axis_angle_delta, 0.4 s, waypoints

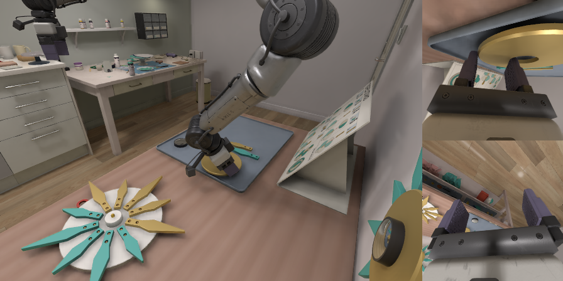R 553 -81 319, 0 0 -100, 0 -100 0, 94. L -1 360 38, -56 -9 -82, 10 -99 5, 48. Base. Camera 188 863 451, -21 -83 -52, -97 23 2

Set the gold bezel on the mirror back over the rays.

right position: 0.0 0.0 0.0
left position: 4.0 1.8 3.6; rotation: 0.01 -0.04 -1.00 4.7; gripper: 3.9
base: 0.0 0.0 0.0
